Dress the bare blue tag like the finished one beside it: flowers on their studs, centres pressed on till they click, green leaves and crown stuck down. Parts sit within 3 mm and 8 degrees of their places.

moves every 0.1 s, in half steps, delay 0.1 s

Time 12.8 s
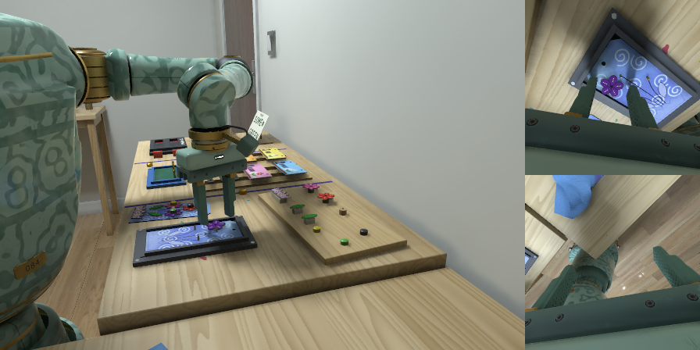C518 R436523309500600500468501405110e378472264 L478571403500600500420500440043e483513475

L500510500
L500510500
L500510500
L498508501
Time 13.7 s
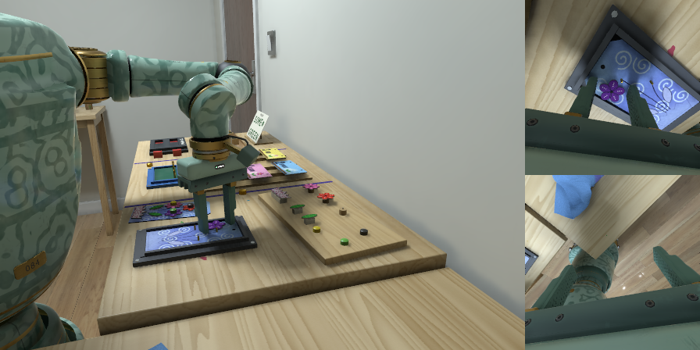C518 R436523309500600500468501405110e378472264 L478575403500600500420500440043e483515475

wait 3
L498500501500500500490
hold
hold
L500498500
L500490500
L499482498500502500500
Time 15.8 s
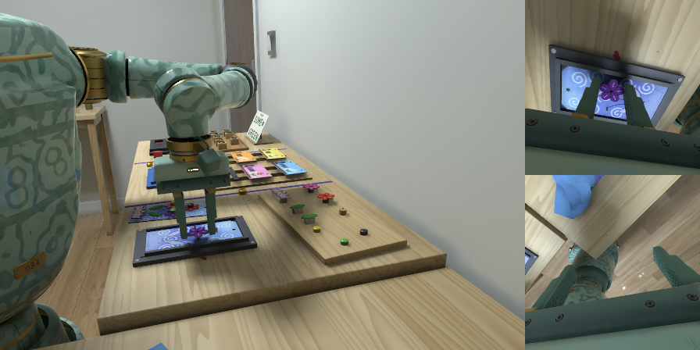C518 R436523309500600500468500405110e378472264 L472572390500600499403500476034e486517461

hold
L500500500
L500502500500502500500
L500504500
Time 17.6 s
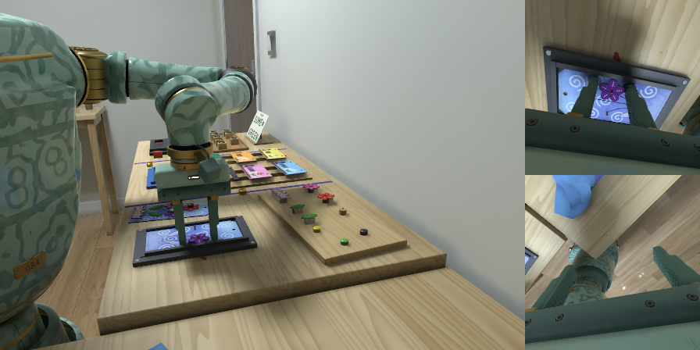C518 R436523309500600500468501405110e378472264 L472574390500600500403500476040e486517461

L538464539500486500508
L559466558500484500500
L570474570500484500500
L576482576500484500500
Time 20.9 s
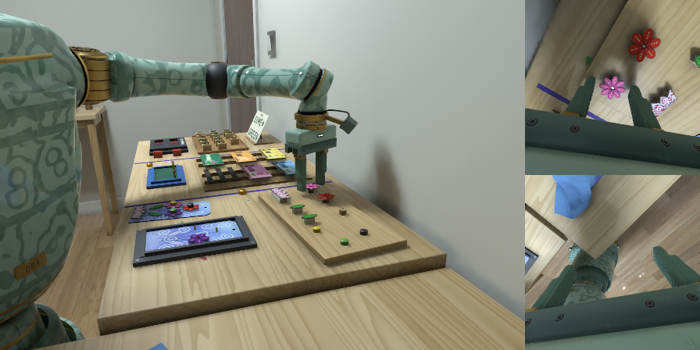C518 R436523309500600500468501405110e378473264 L525572443500600500423500437047e473516493

hold
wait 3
L497490500
L495480496500502500500
L477474485500506500500
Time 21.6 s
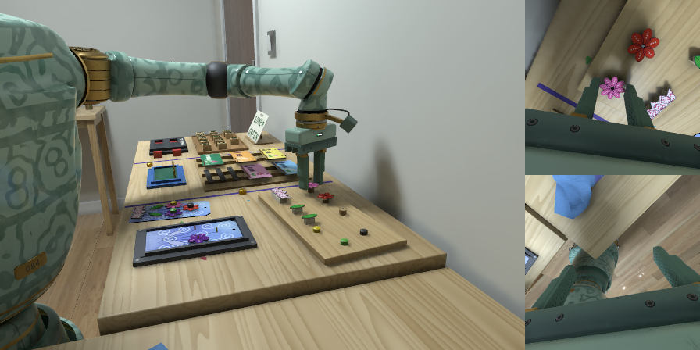C518 R436523309500600500468500405110e378473264 L525571443500600500423500437036e473516493

L455472468500512500500
L435474453500516500500
L420480444500516500500
L415488440501516502500
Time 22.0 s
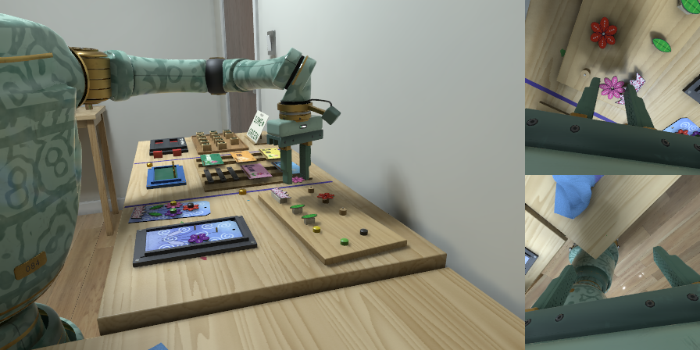C518 R436523309500600500468500405110e378472264 L514565435501600500417501444036e473514494

L414492439500516503500
L414496439500516503500
L414500439498516501500
L414504439498516501500
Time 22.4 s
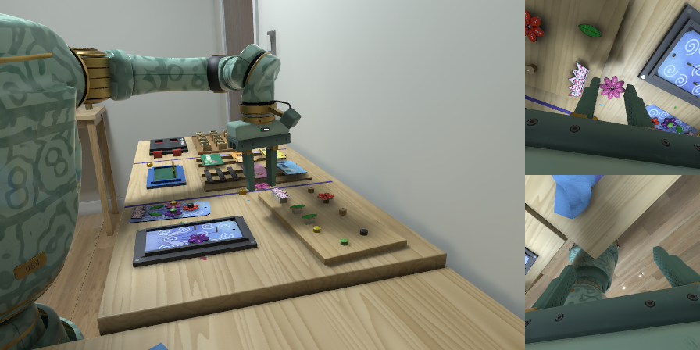C518 R436523309500600500468500405110e378472264 L496564422500600500411501455036e475512491

L415508440500516503500
L418512441501516502500
L423514444500516500500
L436520455498516501500
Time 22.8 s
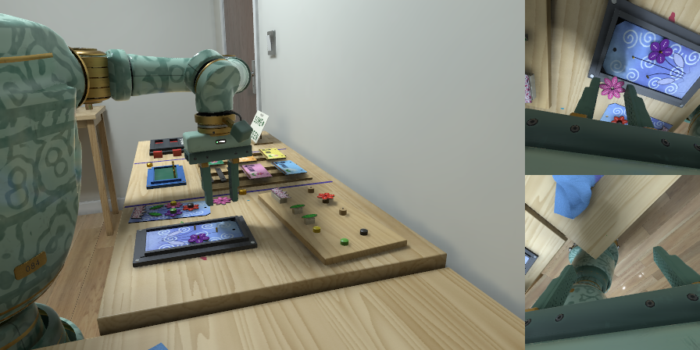C518 R436523309500600500468500405110e378472264 L476567407501600501406501467036e482513479

L451522466498514501500
L469520478498510501500
L483516487500508500500
L492510496
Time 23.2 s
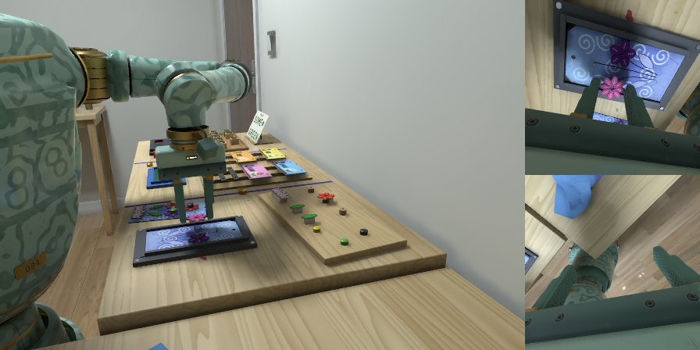C518 R436523309500600500468500405110e378472264 L469571402500600500403500475036e484516472

hold
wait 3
L500500500
L499502498
L497504500
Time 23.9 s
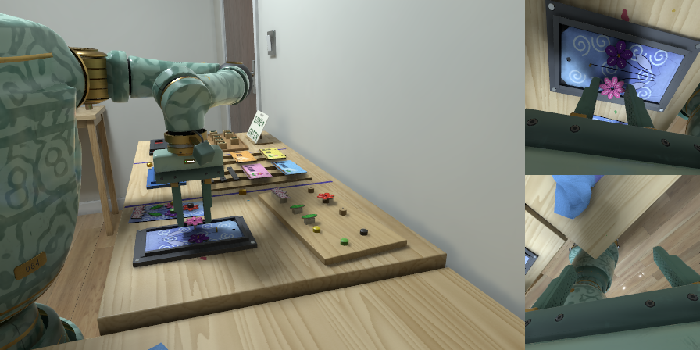C518 R436523309500600500468501405110e378473264 L468572402500600500403500476036e484516472

L498506501
L498508501
L500510500
L500508500
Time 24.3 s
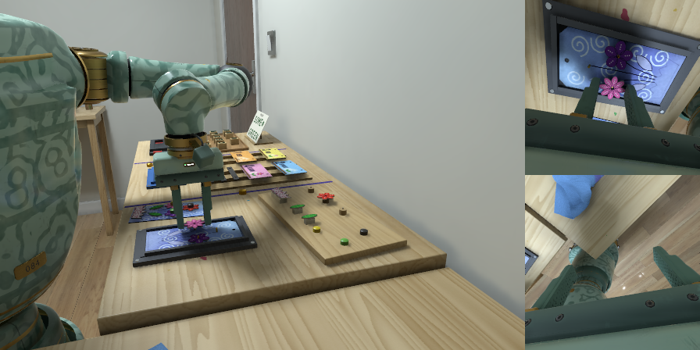C518 R436523309500600500468501405110e378473264 L468574402500600500403500476036e484518472

L500508500
L498506501500498500510
L498502501500500500505
hold
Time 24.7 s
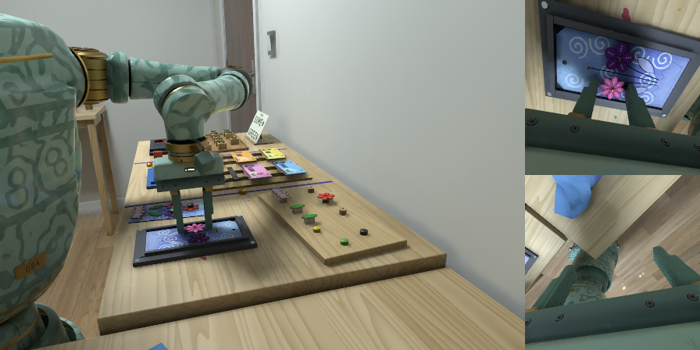C518 R436523309500600500468501405110e378473264 L468575402500600500403500475046e484518472

L500500500
hold
hold
L500490500
L501480502500502500500
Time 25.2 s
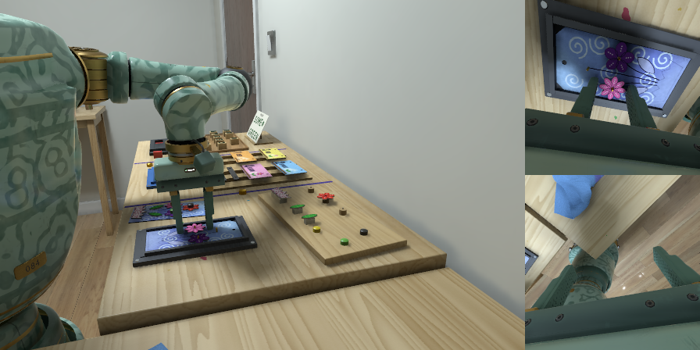C518 R436523309500600500468501405110e378473264 L468575402500600500403500476041e484518472

L516472508500514500500
L536468516500528500508
L557470525500534500500
L571474530500536500500
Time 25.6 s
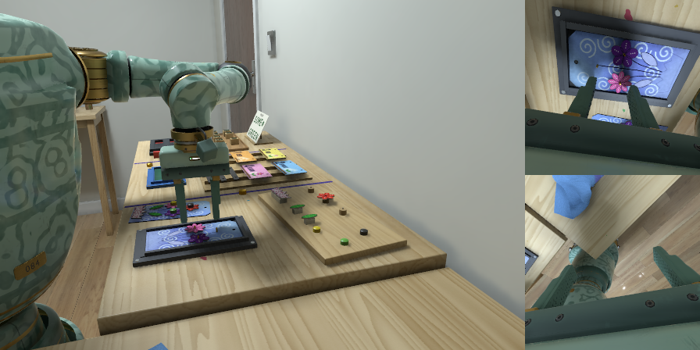C518 R436523309500600500468501405110e378473264 L472570403500600500401500486049e483515475

L578480533500536500500
L581486533499534498500e485512528
L582490535500534497500e488516521
L582492535500536497500
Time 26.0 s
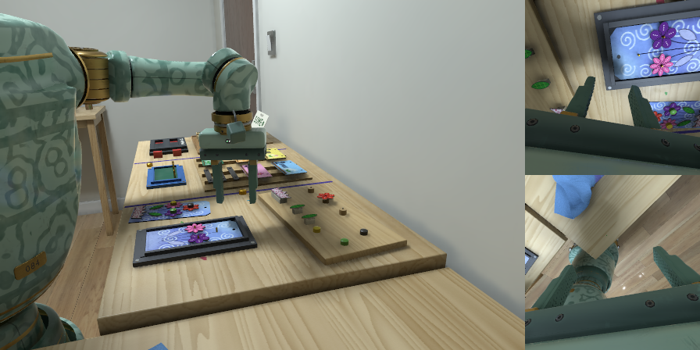C518 R436523309500600501468501405110e378472264 L489565410499600500401499513049e480516482

L581496533502536499500
L581498533502536499500
L582500535499536498500
L582502535499536498500
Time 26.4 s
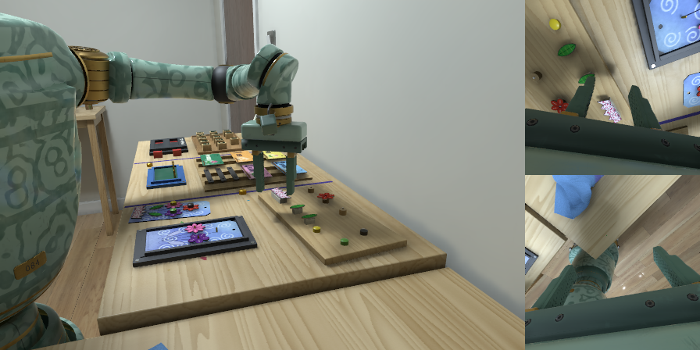C518 R436523309500600500468501405110e378472264 L509564419499600500409499543049e479519483

L575506532500534497500
L566508527500534497500
L554510520500536497500
L542510517500534497500
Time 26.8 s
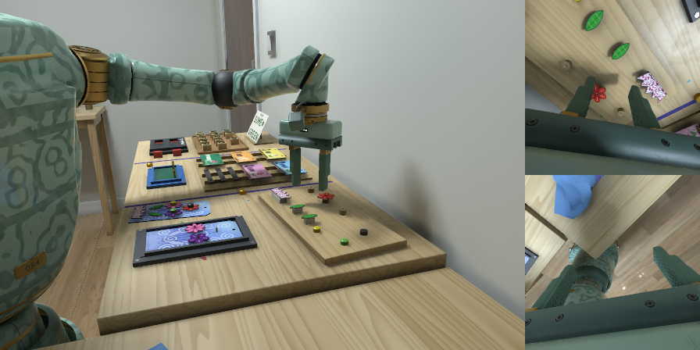C518 R436523309500600500468501405110e378472264 L523566425499600500422499562049e480521481

L528510512500526497500
L516510506500518497500
hold
hold
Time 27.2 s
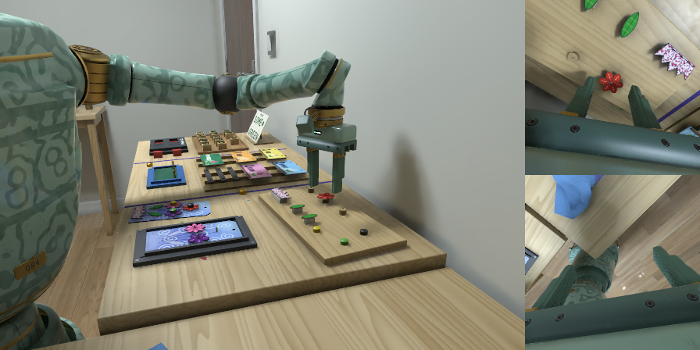C518 R436523309500600500468500405110e378472264 L530568428500600500436500577049e480524478

hold
L500500500500500500500
hold
hold
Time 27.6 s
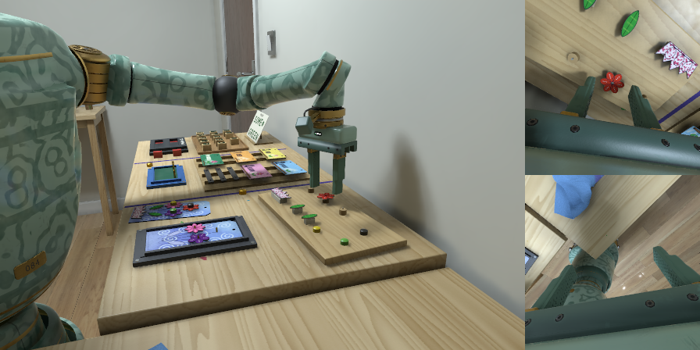C518 R436523309500600500468501405110e378472264 L531568428500600500437500577049e480524478

L498508501
L498516501
L498516501
L500512500
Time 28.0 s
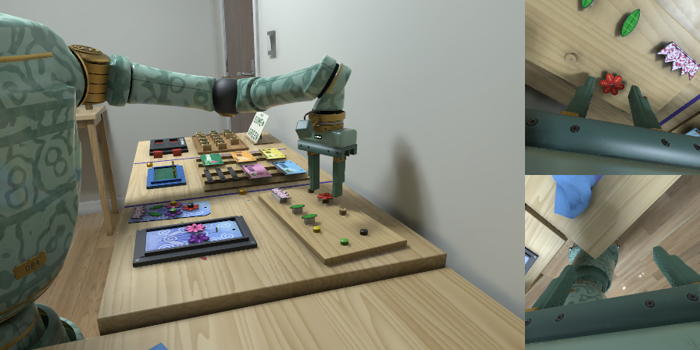C518 R436523309500600500468500405110e378472264 L530570428500600500437500577049e480525478

L500508500
hold
hold
L498500501500500500479
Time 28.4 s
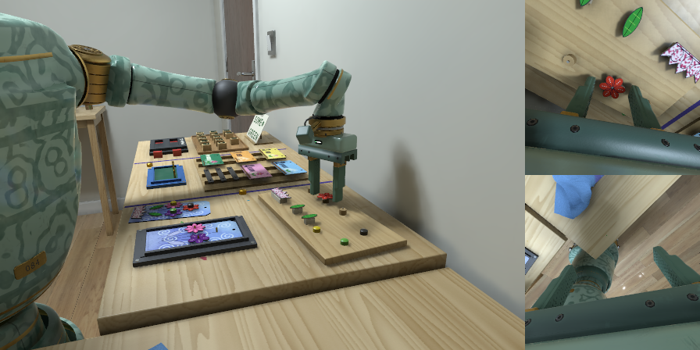C518 R436523309500600500468501405110e378472264 L531572428500600500437500577049e480526478

hold
hold
hold
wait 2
L500490500500500500490
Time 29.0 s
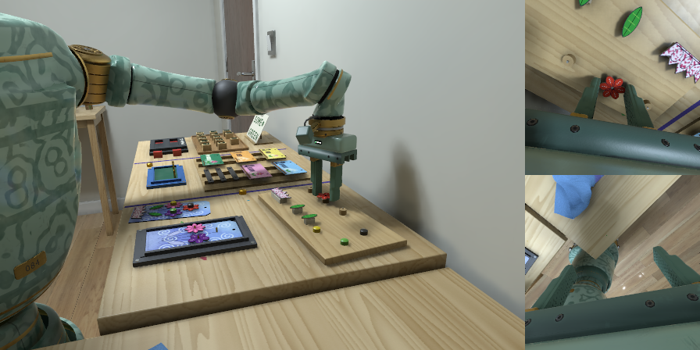C518 R436523309500600500468501405110e378472264 L531572428500600500437500577035e480526478

L495480496
L473472487500508500500
L450468475500516500500
L428472461500518500500
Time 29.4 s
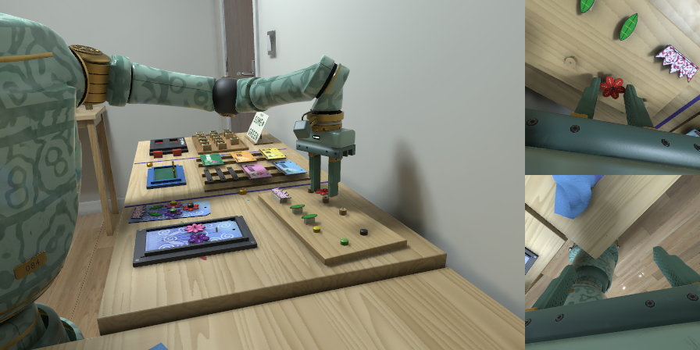C518 R436523309500600500468500405110e378472264 L528569426500600500439500579035e480525479

L413480454501518502500
L407488449501518502500
L405494447500518503500
L407502449500518503500
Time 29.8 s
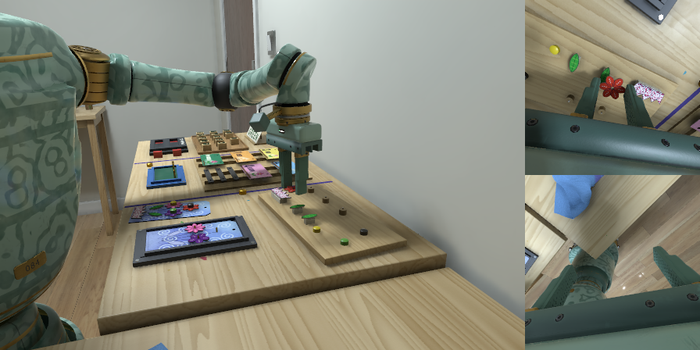C518 R436523309500600500468500405110e378472264 L511564417501600501450500586035e480522480

L407506449498518501500
L408510451498518501500
L413516454501518502500
L428522461501518502500e509522464
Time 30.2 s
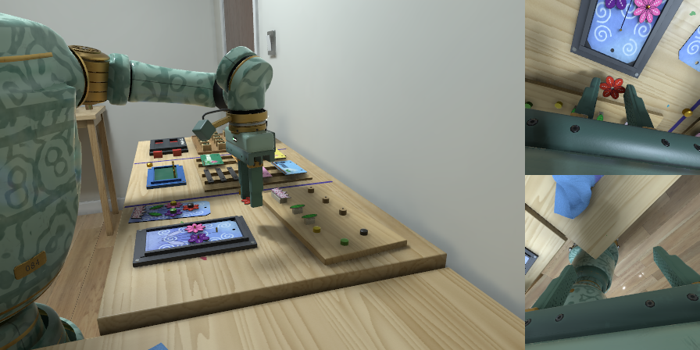C518 R436523309500600500468500405110e378472264 L491566406501600500462500592035e481522477

L446524470498518501500
L467522482498514501500
L481518491500510500500
L492512496
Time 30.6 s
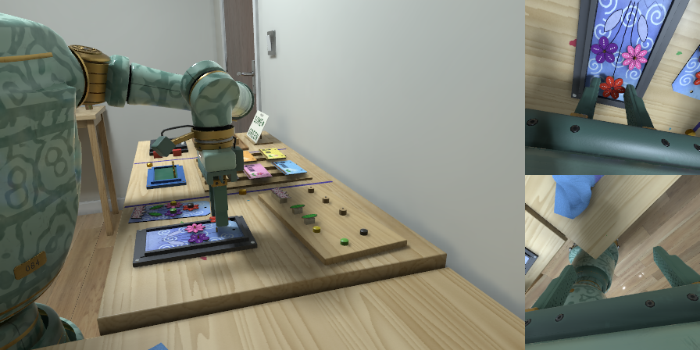C518 R436523309500600500468500405110e378472264 L479571399500600500474500596035e482527470

hold
hold
hold
L498498501
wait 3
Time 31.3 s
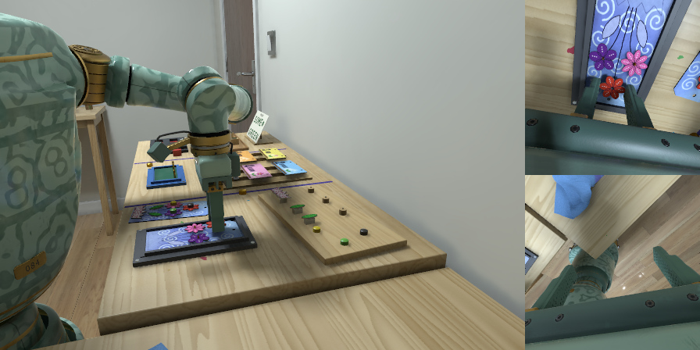C518 R436523309500600500468501405110e378472264 L478572399500600500476500597035e482528470

L501500502
L501502502
L500504503
L498506501
L498508501
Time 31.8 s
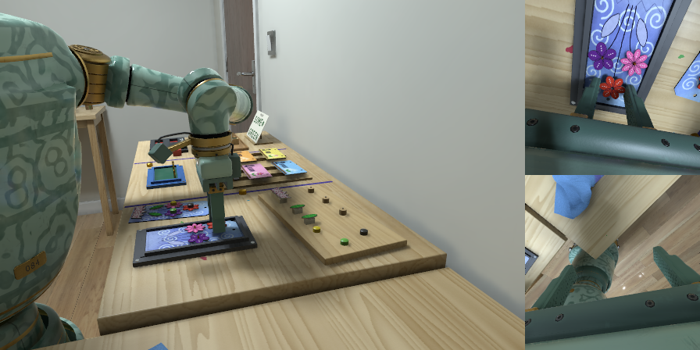C518 R436523309500600500468501405110e378472264 L479573399500600500476500597035e482529470

L500508500
L500508500
L499506498500500500510
L498504501500500500506
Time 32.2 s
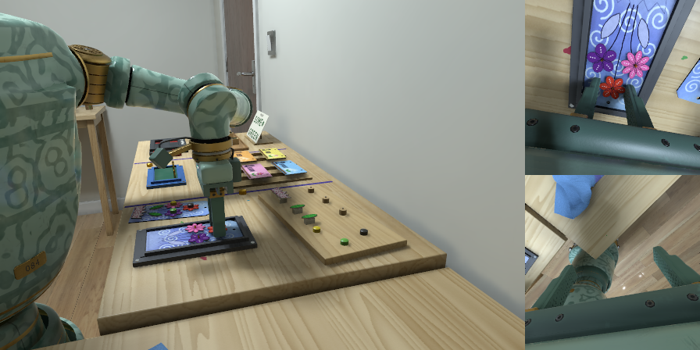C518 R436523309500600500468501405110e378472264 L479575399500600500476500597036e482530470

hold
hold
hold
hold
L499490498
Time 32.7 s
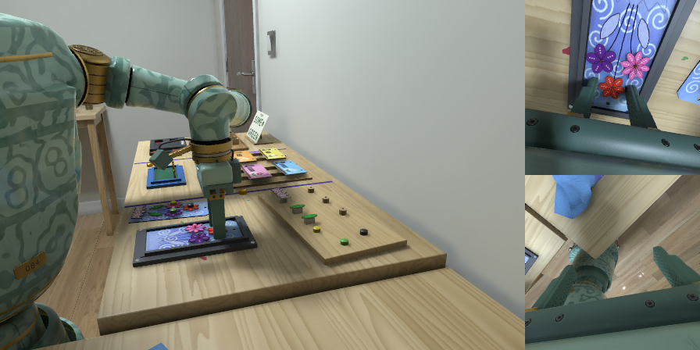C518 R436523309500600500468501405110e378472264 L479575399500600500476500597041e481530470

L502480499
L520470493
L543464488500500500484
L566464482
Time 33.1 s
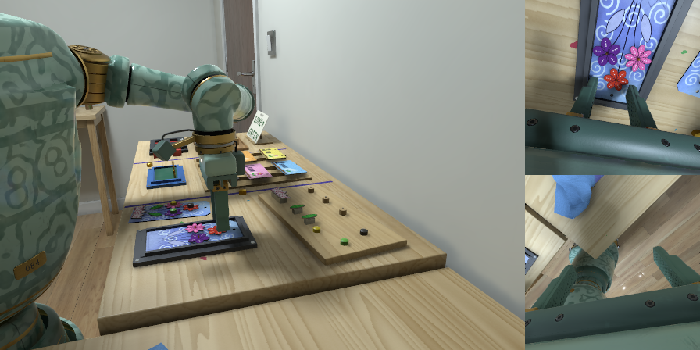C518 R436523309500600500468500405110e378472264 L482570398500600500476500597040e482528470

L581472476
L591480472e510498459
L592486471e509504454
L593494472e507504451
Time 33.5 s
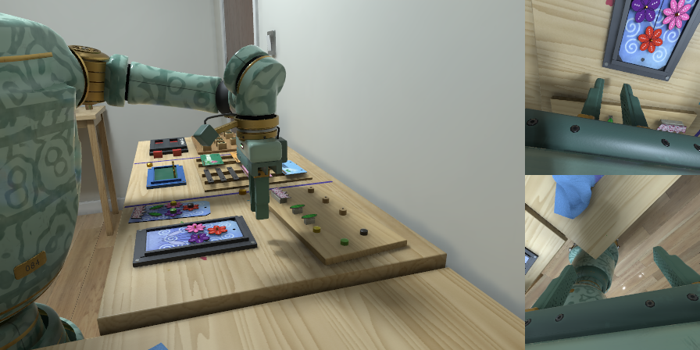C518 R436523309500600500468500405110e378472264 L500565393499600500476499597025e485524463

L593496472e505504445
L587500474
L583506475
L571512479
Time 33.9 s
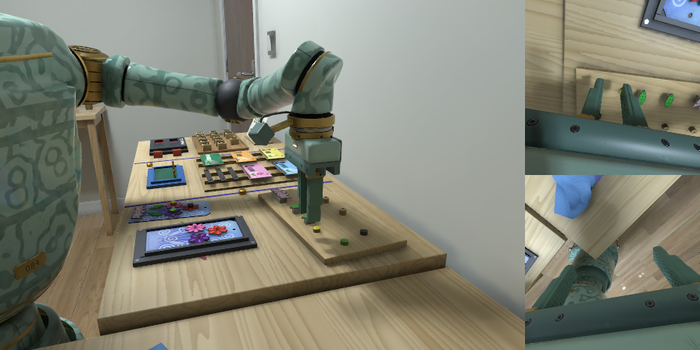C518 R436523309500600500468500405110e378472264 L519565387499600501476499597025e486524451

L553514484
L533514491
L518512494
L509508499
